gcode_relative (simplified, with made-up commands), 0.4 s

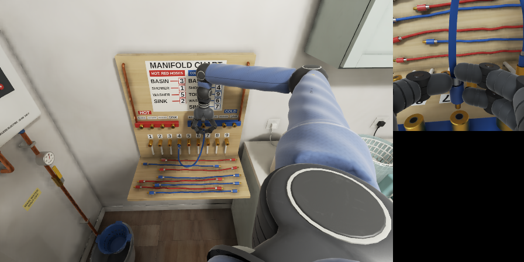R 656 -740 313, 2 -3 -100, 83 56 0, 6, tips 0 -18 161, 15 4 161, -15 16 161. Base. Head -48 37. Camera 114 -77 967, 53 -59 -60, -74 -67 0

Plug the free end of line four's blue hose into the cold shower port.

G91 G1 X9.4 Y-10.5 Z-1.0 A-2.5 B-1.5 C0.3 S0.0
M100 (thumb) 0.0 1.7 -0.7
M100 (index) 0.0 -1.5 -0.8
M100 (middle) 0.0 -1.4 -0.9
